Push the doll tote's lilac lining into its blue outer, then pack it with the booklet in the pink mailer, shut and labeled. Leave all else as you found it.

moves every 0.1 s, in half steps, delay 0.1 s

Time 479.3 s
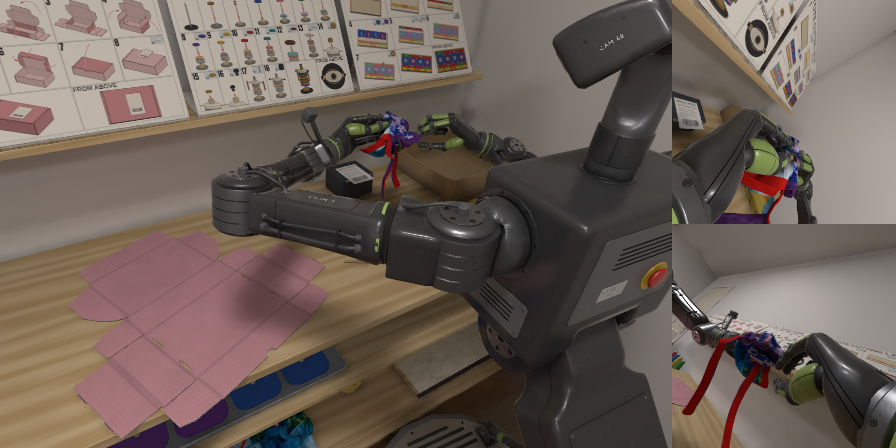C535 R555607491407533517467406504002t516541621i522557624m506558623r490540565l479539558e668642451 L530593486598483511511500401000t516459624i524449625m506451623r487445621l475442609e466587386

R502496449501530520500t500509497i500495499m500495499r500500499l500500499
R498494457503526519500t499487504i501506502m500506503r500500502l500500502
R491496474503520516500t499489504i501506502l500500501
R483498489505514512500
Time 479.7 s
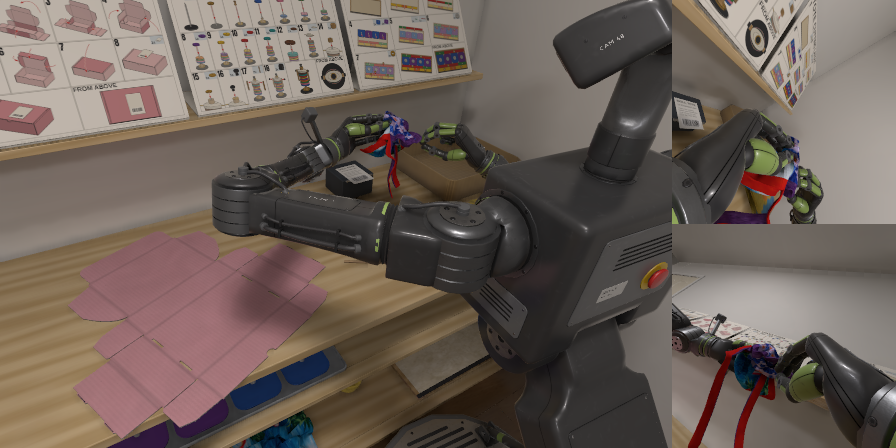C535 R555606483409520536481402508009t515536623i523560625m506560625r490540565l479539559e669647443 L530593486598483511511500401000t516459624i524449625m506451623r487445621l475442609e466587386

R479496500505508509500
R478498508504506507500e428548451
R479500510504506507500e421546446
R481500508502504509500e421536446
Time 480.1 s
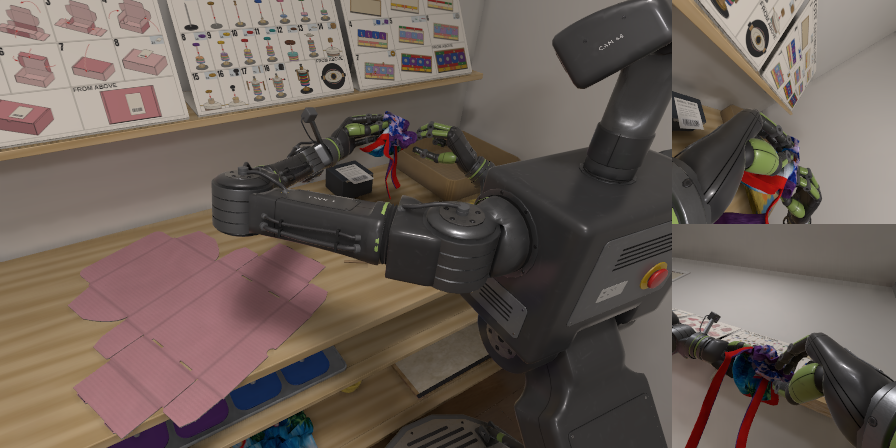C535 R550605485410514541487401506015t515532625i524562625m506562625r490540566l478539560e658655436 L530593486598483511511500401000t516459624i524449625m506451623r487445621l475442609e466587386

R487500506502504506500e440522459
R493500504e462512474
hold
hold
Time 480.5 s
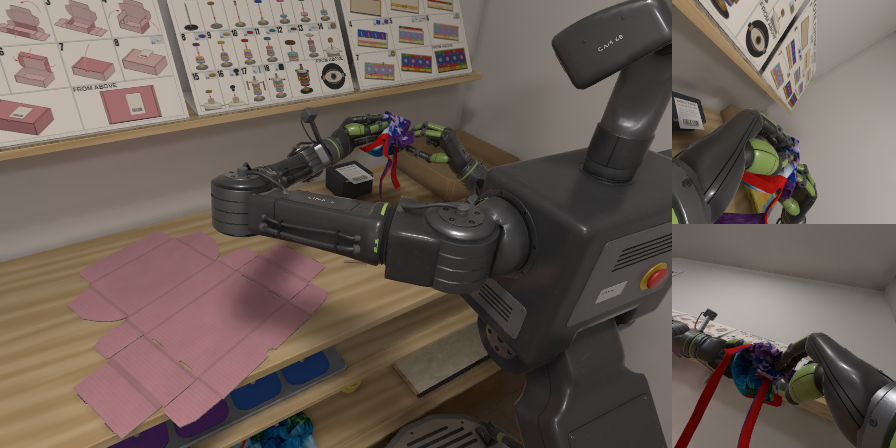C535 R547605486410511543490401504015t515532625i524562625m506562625r490540566l478539560e645661426 L530593486598483511511500401000t516459624i524449625m506451623r487445621l475442609e466587386

hold
hold
hold
hold
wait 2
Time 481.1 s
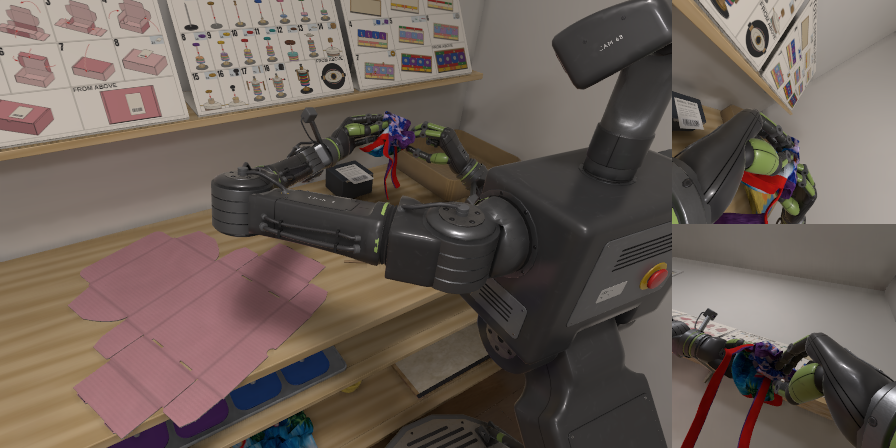C535 R547606486410511543490401505015t515532625i524562625m506562625r490540566l478539560e645661426 L530593486598483511511500401000t516459624i524449625m506451623r487445621l475442609e466587386

hold
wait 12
R502500499500500503500
R500502500501500504500
R494504502501500504500
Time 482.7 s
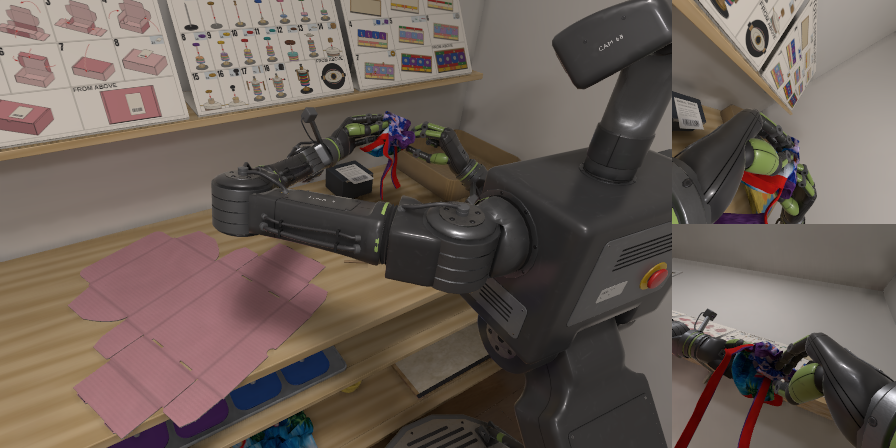C535 R547606486410510543492400505015t515532625i524562625m506562625r490540566l478539560e644661425 L530593486598483511511500401000t516459624i524449625m506451623r487445621l475442609e466587386

R493504504504500505500
R491502505504500505500
R488500505
R488498507500500503500
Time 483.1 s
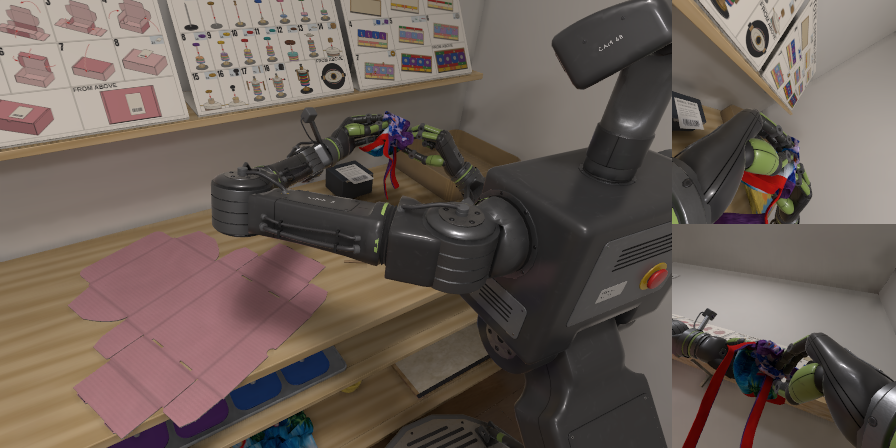C535 R544607487410506543495400502015t515532625i524562625m506562625r490540566l478539560e635662419 L530593486598483511511500401000t516459624i524449625m506451623r487445621l475442609e466587386

R488496507500500503500
R488496505
R488496505501500502500e487498506
R493498504e494498508
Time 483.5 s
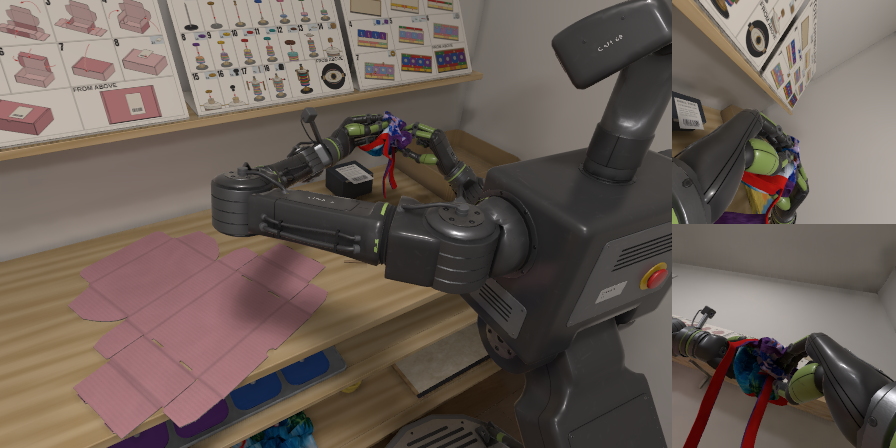C535 R541606489410505543496400502015t515532625i524562625m506562625r490540566l478539560e630662419 L530593486598483511511500401000t516459624i524449625m506451623r487445621l475442609e466587386

R497498503501500502500e499498508
Re501498504
R502498499
hold
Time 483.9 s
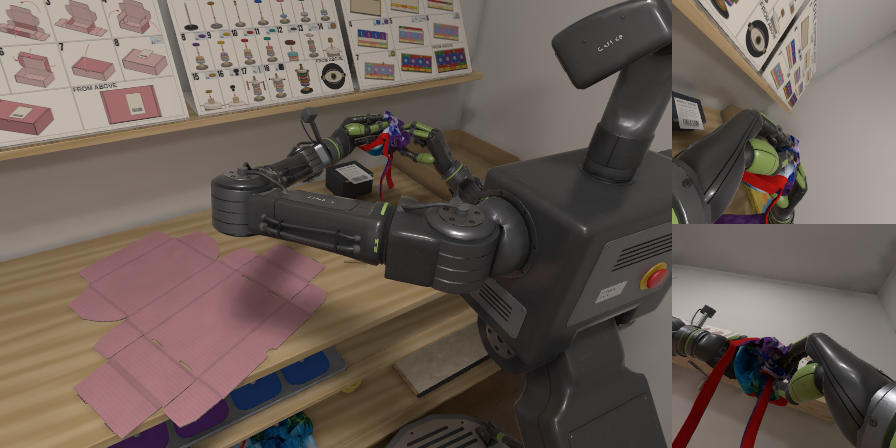C535 R540606489410503543497400502015t515532625i524562625m506562625r490540566l478539560e629662420 L530593486598483511511500401000t516459624i524449625m506451623r487445621l475442609e466587386

hold
hold
hold
hold
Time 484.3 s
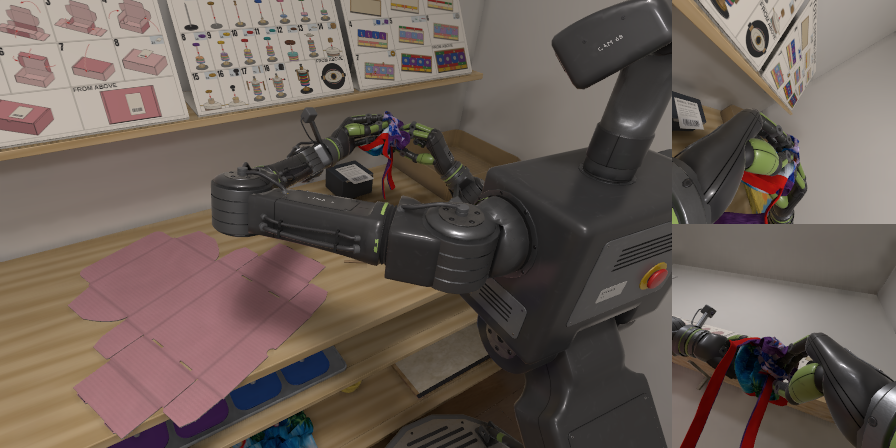C535 R540606489410503543497400502015t515532625i524562625m506562625r490540566l478539560e629661420 L530593486598483511511500401000t516459624i524449625m506451623r487445621l475442609e466587386

hold
hold
hold
hold
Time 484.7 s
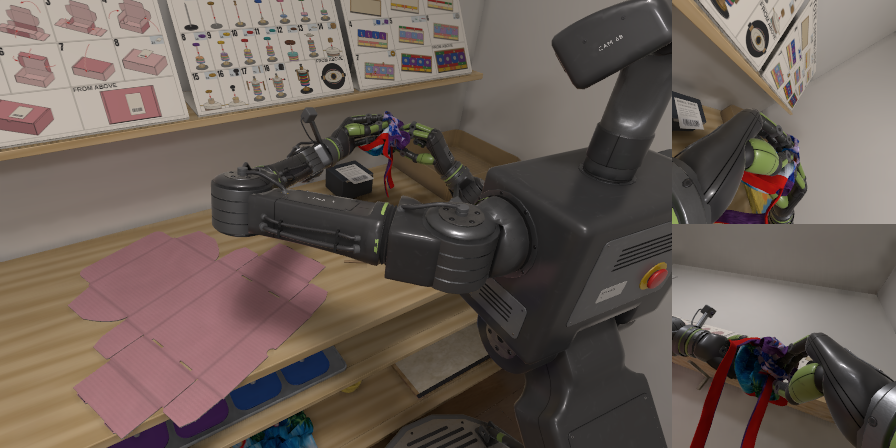C535 R540606489410503543497400502015t515532625i524562625m506562625r490540566l478539560e629661420 L530593486598483511511500401000t516459624i524449625m506451623r487445621l475442609e466587386

hold
hold
hold
hold
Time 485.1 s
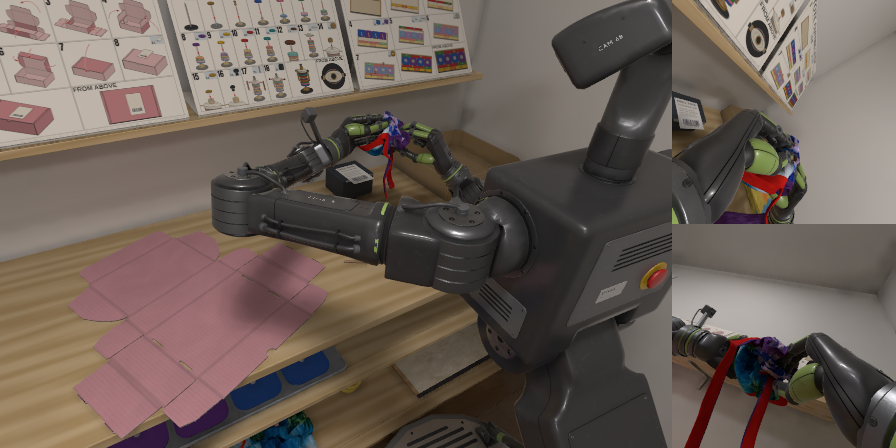C535 R540606489410503543497400502015t515532625i524562625m506562625r490540566l478539560e629661420 L530593486598483511511500401000t516459624i524449625m506451623r487445621l475442609e466587386

hold
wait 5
Rt500506500i500495500m500496500
hold
Rt500506500i500495500m500496500
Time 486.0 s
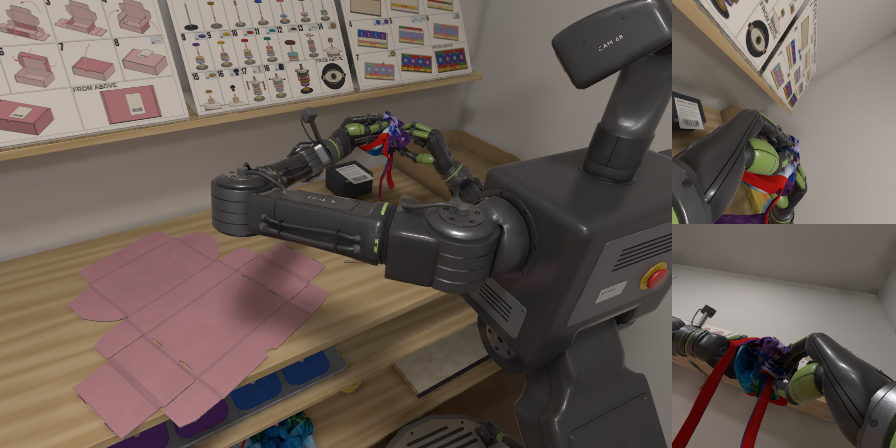C535 R540606489410503543497400502013t515533625i524561625m506561625r490540566l478539560e629661420 L530593486598483511511500401000t516459624i524449625m506451623r487445621l475442609e466587386

Rt500505500i500495500m500496500
Rt500505500i500495500m500496500
Rt500505500i500494500m500495500
Rt500506499i500494499m500495500
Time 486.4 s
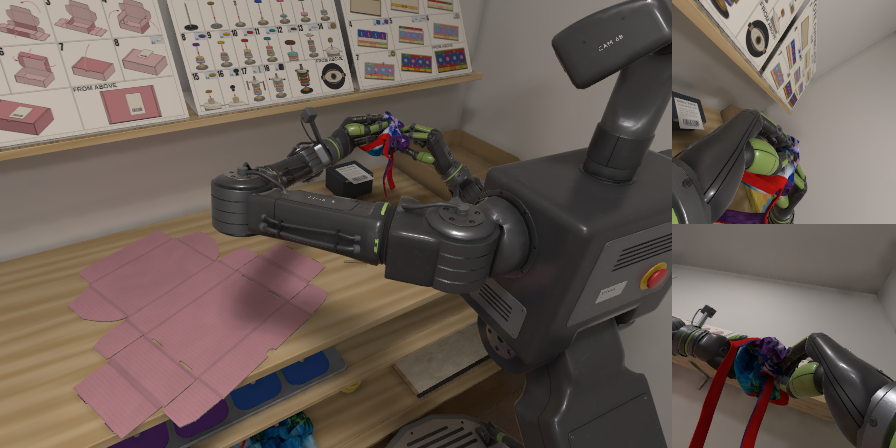C535 R540606489410503543497400502000t515540625i524554626m506556625r490540566l478539560e629661420 L530593486598483511511500401000t516459624i524449625m506451623r487445621l475442609e466587386

Rt500506499i499493498m500495500
Rt500504499m500494499
Rt500503499i499496499m500495499
Rt502520492i496491496m499491495r500500499l500500499
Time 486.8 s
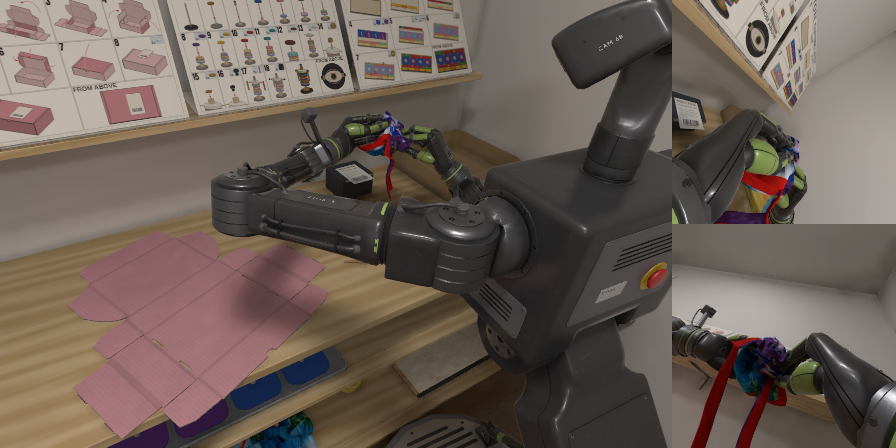C535 R540606489410503543497400502000t515540626i525551626m506552626r490540566l478539560e629661420 L530593486598483511511500401000t516459624i524449625m506451623r487445621l475442609e466587386

Rt504537482i494483492m498484490r500500497l501500497
Rt507547471i492478488m497479485
Rt507546472i493477488r500500497l501501497
Rr500500497l501501497
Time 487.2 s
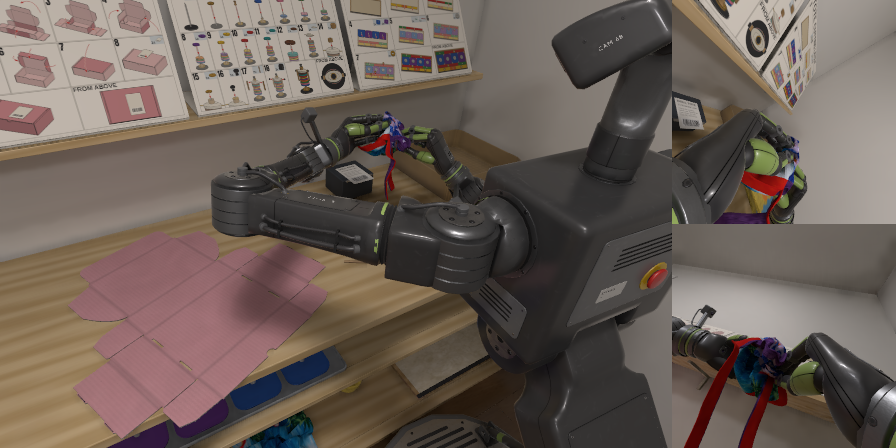C535 R540606489410503543497400502000t515541625i524550626m507551626r490540563l479539557e629661420 L530593486598483511511500401000t516459624i524449625m506451623r487445621l475442609e466587386

hold
Rm497479486r500500497l500500498
Rl500500498
Rr499501497l500500498
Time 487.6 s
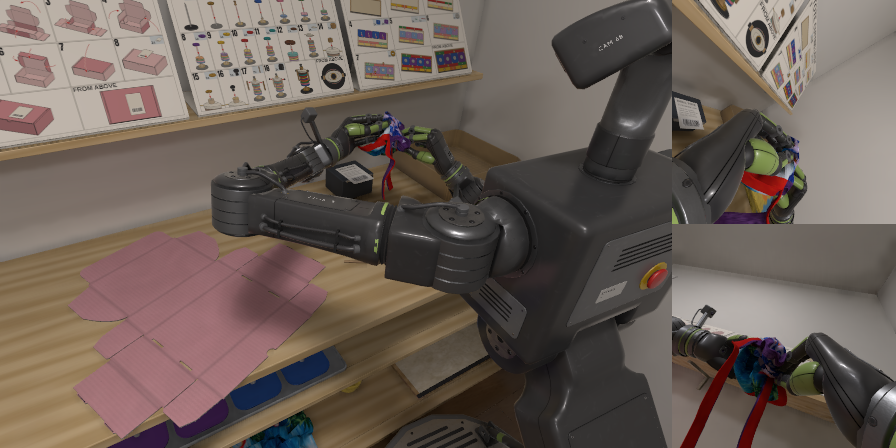C535 R540606489410503543497400502000t515541625i524550626m507551626r491540560l479540554e629661420 L530593486598483511511500401000t516459624i524449625m506451623r487445621l475442609e466587386

Rl500501498
hold
Rr500501499l500501499
Rl500501499
R507496499499498498500r500501499
R513496497497496497500r500501499
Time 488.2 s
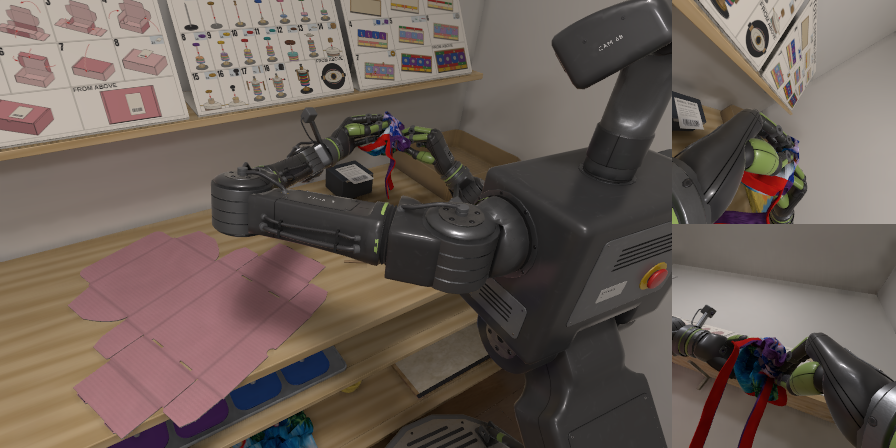C535 R540606489410504543497400502000t515541625i524550626m507551626r490542557l478541551e630661421 L530593486598483511511500401000t516459624i524449625m506451623r487445621l475442609e466587386

R517496496498494494500r500502499
R522496495498492494500
R523494493498492491500
R522494495498492491500
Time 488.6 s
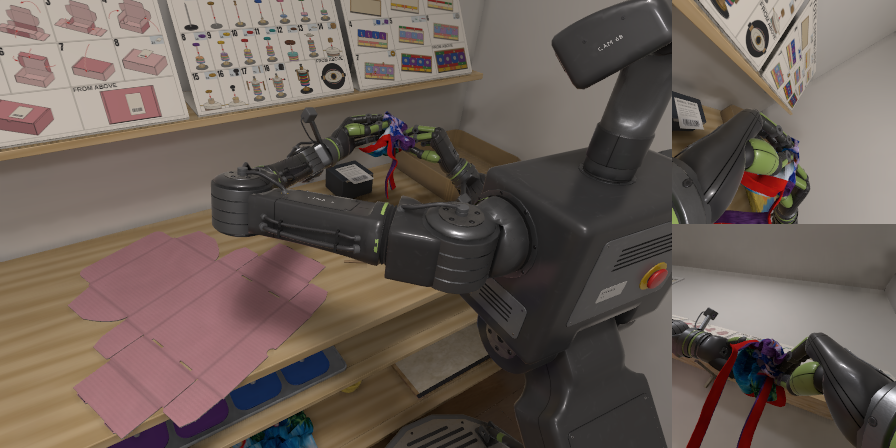C535 R544606488408509538492400504000t515541625i524550626m507551626r490543556l478542551e641660428 L530593486598483511511500401000t516459624i524449625m506451623r487445621l475442609e466587386

R522494495496490493500
R520496493496490493500
R519496495498492494500
R513496497499496496500
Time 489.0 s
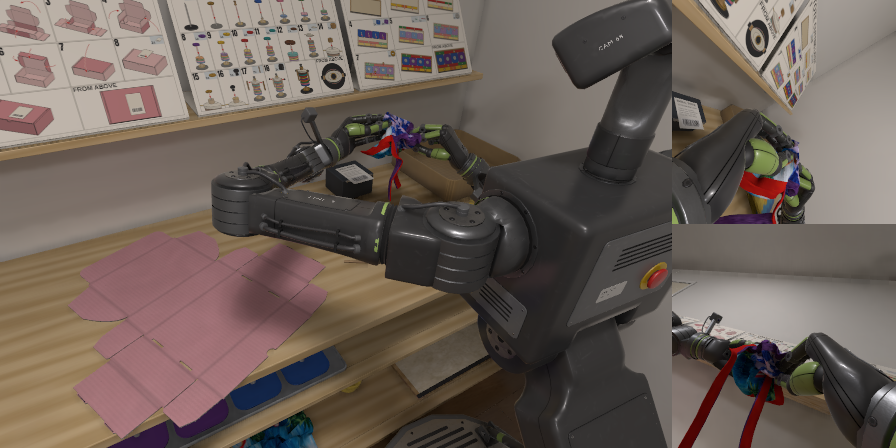C535 R547606487407515533486401505000t515541625i524550626m507551626r490543556l478542551e651657435 L530593486598483511511500401000t516459624i524449625m506451623r487445621l475442609e466587386

R507496496500498497500
hold
R502498499
hold
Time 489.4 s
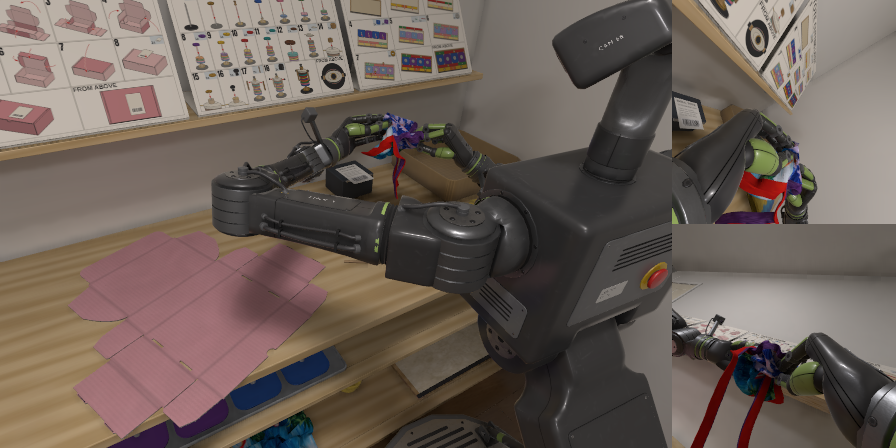C535 R549606487406517530484401505000t515541625i524550626m507551626r490543556l478542551e655655437 L530593486598483511511500401000t516459624i524449625m506451623r487445621l475442609e466587386

hold
hold
hold
hold
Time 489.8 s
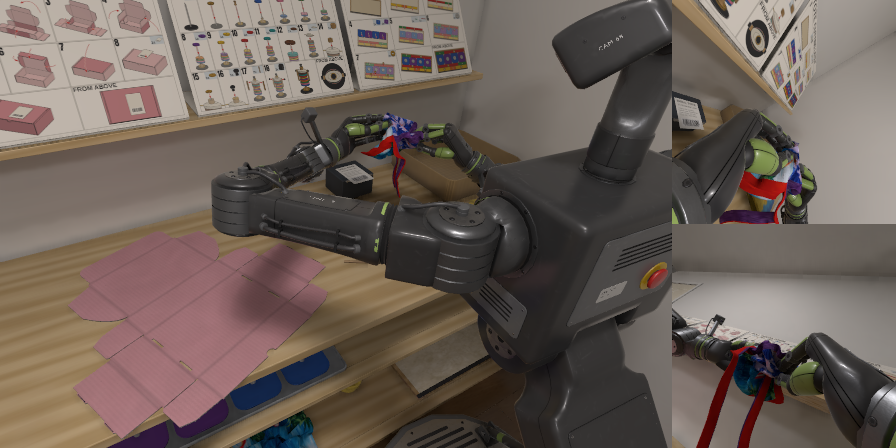C535 R549606487406517530484401505000t515541625i524550626m507551626r490543556l478542551e654655437 L530593486598483511511500401000t516459624i524449625m506451623r487445621l475442609e466587386

hold
hold
hold
hold
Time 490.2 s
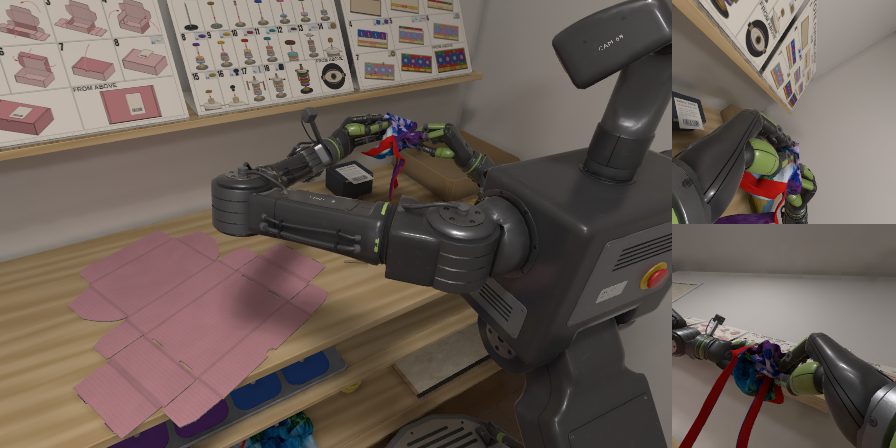C535 R549606487406517530484401505000t515541625i524550626m507551626r490543556l478542551e654655437 L530593486598483511511500401000t516459624i524449625m506451623r487445621l475442609e466587386

hold
hold
R506496498500498500500
R509494498499496498500
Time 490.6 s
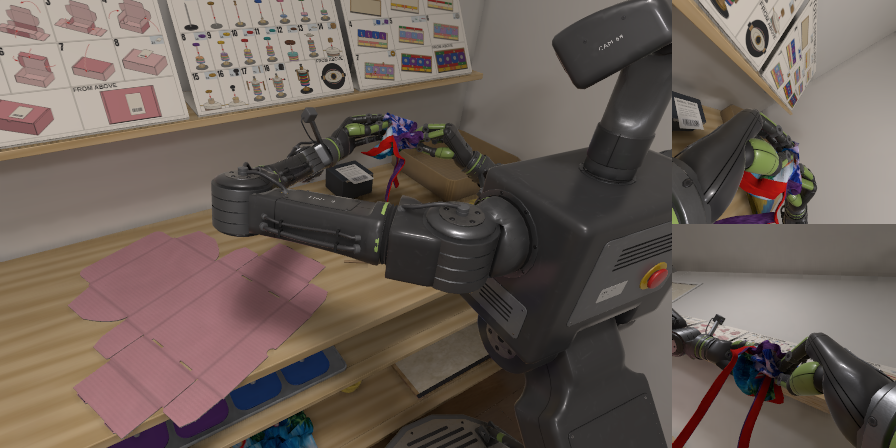C535 R549606487406517530484401505000t515541625i524550626m507551626r490543556l478542551e654655437 L530593486598483511511500401000t516459624i524449625m506451623r487445621l475442609e466587386

R513492497499494498500
R517488496500492500500
R522488495502490499500e522488513
R522488495500490497500e524486516
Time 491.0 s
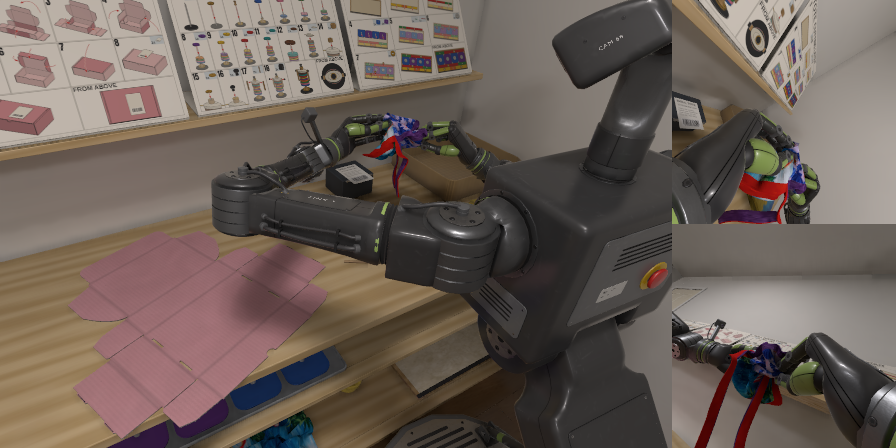C535 R552604486405518524482402504000t515541625i524550626m506551626r490543556l478542551e659653440 L530593486598483511511500401000t516459624i524449625m506451623r487445621l475442609e466587386

R520488496499490498500e517490511
R521488498499490498500e515490508
R521488498500490497500
R519488495500490497500
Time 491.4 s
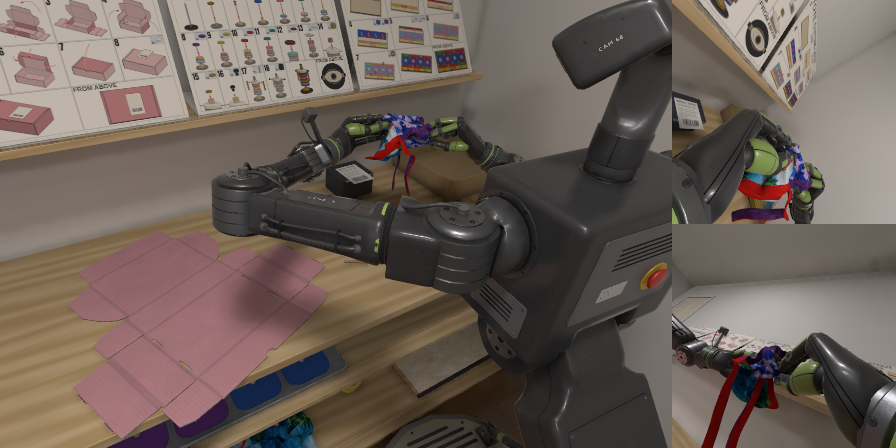C535 R557602486404520517480402504000t515541625i524550626m506551626r490543556l478542551e663650442 L530593486598483511511500401000t516459624i524449625m506451623r487445621l475442609e466587386

R515492496
R510494497500496500500
hold
R502496499
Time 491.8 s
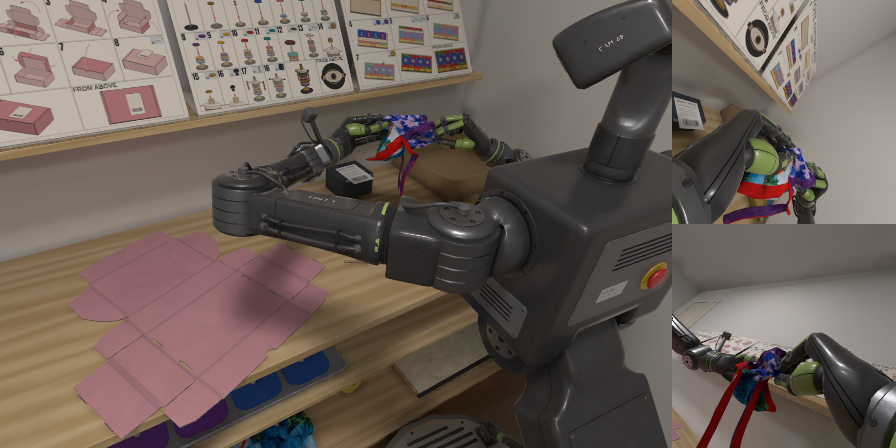C535 R559601485403521514479402503000t515541625i524550626m506551626r490543556l478542551e664650443 L530593486598483511511500401000t516459624i524449625m506451623r487445621l475442609e466587386

hold
R502498499
hold
hold
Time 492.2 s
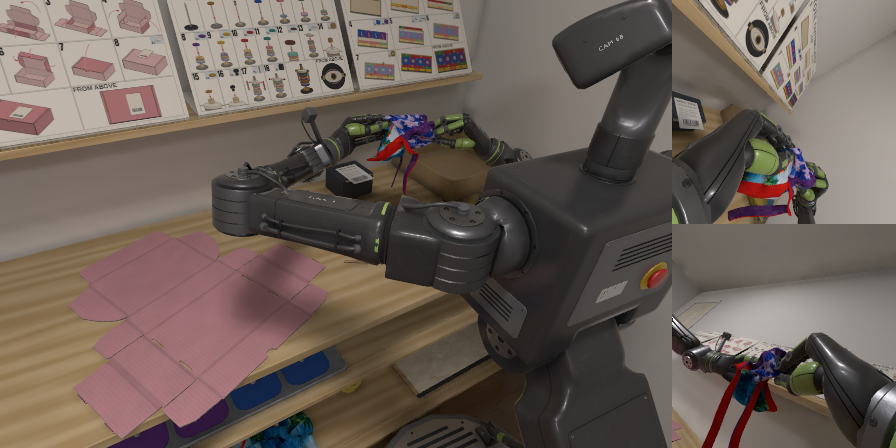C535 R559601485403521514479402503000t515541625i524550626m506551626r490543556l478542551e664650443 L530593486598483511511500401000t516459624i524449625m506451623r487445621l475442609e466587386

hold
hold
hold
hold
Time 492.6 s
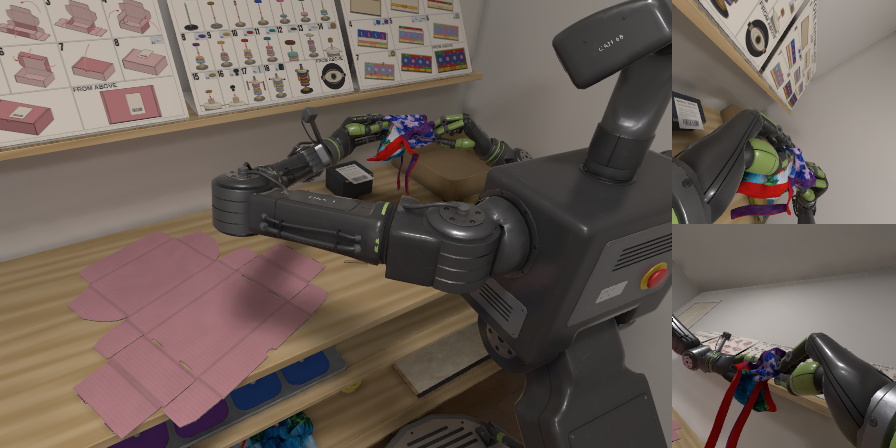C535 R559601485403521514479402503000t515541625i524550626m506551626r490543556l478542551e664650443 L530593486598483511511500401000t516459624i524449625m506451623r487445621l475442609e466587386

hold
hold
hold
R504496499500496500500
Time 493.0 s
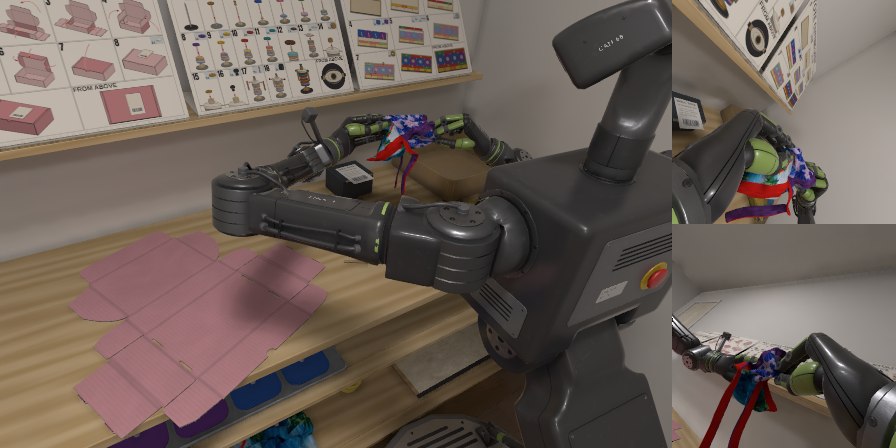C535 R559601485403521514479402503000t515541625i524550626m506551626r490543556l478542551e664650443 L530593486598483511511500401000t516459624i524449625m506451623r487445621l475442609e466587386

R506494500500492503500
R508492501501490504500
R511488501501486504500
R514486504501484504500
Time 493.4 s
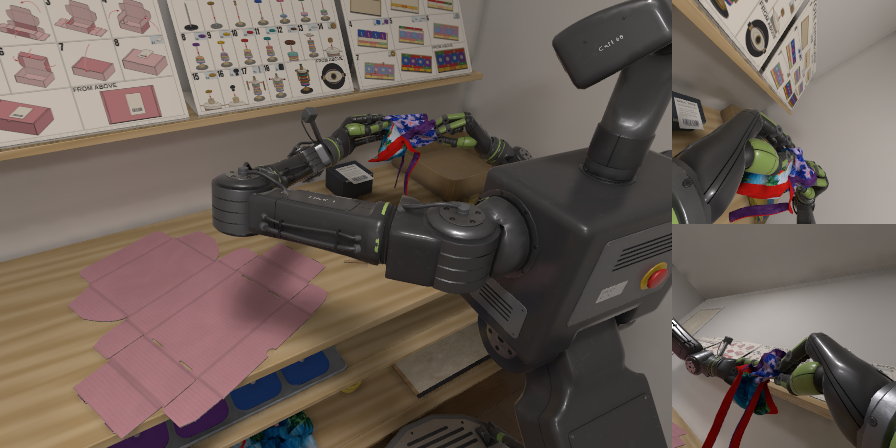C535 R560600485402519508481402502000t515541625i524550626m506551626r490543556l478542551e662650443 L530593486598483511511500401000t516459624i524449625m506451623r487445621l475442609e466587386

R515486503500482506500
R513486503500482506500
R511488501500484503500
R508490501500488503500
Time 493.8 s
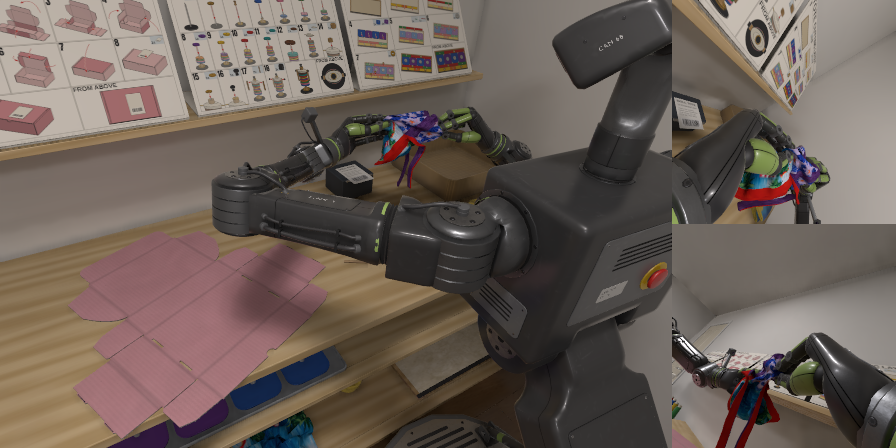C535 R562597486401515495485401499000t515541625i524550625m506551626r490543556l478542551e659650445 L530593486598483511511500401000t516459624i524449625m506451623r487445621l475442609e466587386

R507492499500492503500
hold
R503498497500498500500
R502498499
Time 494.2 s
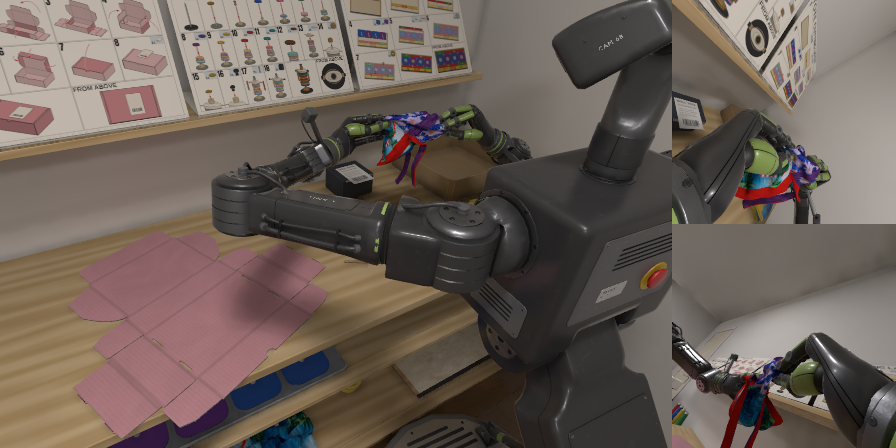C535 R563596486401514490486401499000t515541625i524550625m506551626r490543556l478542551e657649446 L530593486598483511511500401000t516459624i524449625m506451623r487445621l475442609e466587386

hold
hold
hold
hold
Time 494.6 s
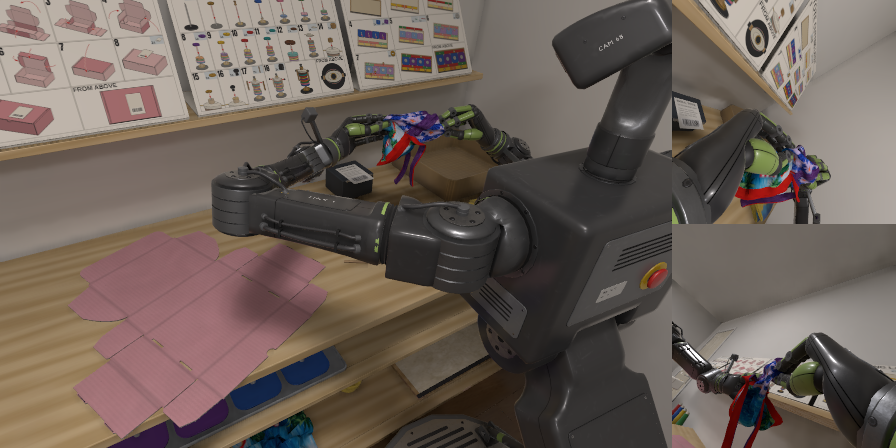C535 R563596486402514489486401499000t515541625i524550625m506551626r490543556l478542551e657649447 L530593486598483511511500401000t516459624i524449625m506451623r487445621l475442609e466587386

hold
hold
hold
hold
